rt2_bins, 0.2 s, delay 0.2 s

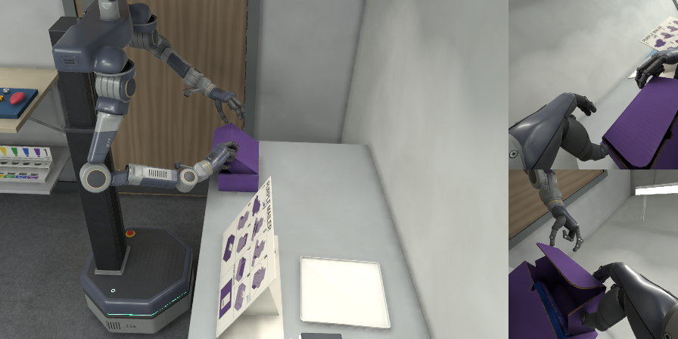R 443 -93 945, 60 57 -56, 30 49 82, 55, tips 15 12 124, 24 83 125, 6 81 125, -10 40 67, -21 39 60. L 441 107 1000, 45 -30 -84, -73 41 -54, 65, tips 15 -7 125, 24 -87 126, 7 -87 126, -10 -40 66, -21 -39 59. Base. Camera 498 -1583 2001, 2 80 -60, 100 1 4

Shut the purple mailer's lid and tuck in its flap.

0 128 128 128 128 128 128 118 128 129 129 128 127 128 128 128 128 128 128 128 128 128 128 127 119 130 136 149 147 82 128 128 128 128 128 128 128 128 128 128 128 128 128 128 128 128 128 128
